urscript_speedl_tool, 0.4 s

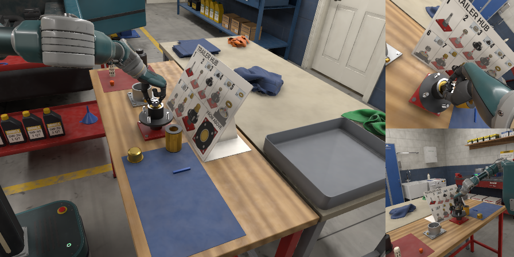R -122 505 905, -1 100 1, 92 0 40, 11, tips 15 28 124, 16 65 125, 6 44 70, -10 40 62, -21 40 56. Base. Camera 633, 2 57 82, 100 -4 0

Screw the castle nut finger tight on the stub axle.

speedl(in_tool([-0.003, 0.001, 0.000, 0.00, 0.01, 2.07]), a=5)
rq_move(255)
set_thumb([0.002, 0.002, 0.000])
set_index([0.000, 0.000, 0.000])
set_middle([0.000, 0.000, -0.009])
set_ring([0.000, 0.002, -0.009])
set_little([-0.002, 0.001, -0.007])
set_base([0.000, 0.000, 0.000])
